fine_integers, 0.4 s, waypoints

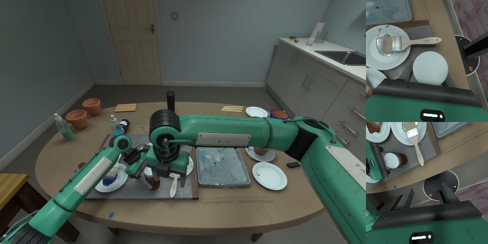R 428 56 994, 0 0 -100, -23 -97 0, 74. L 535 146 826, -20 -57 -79, -94 34 0, 63. Camera 140 4 1447, 79 3 -61, 4 -100 0
42824,5613,99406,31164,-3579,23,7388,53504,14563,82585,14766,-20926,5002,6319

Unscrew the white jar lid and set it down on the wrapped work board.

42890,5656,99387,31165,-3540,41,7388,53557,14515,82147,14726,-20866,5053,7409
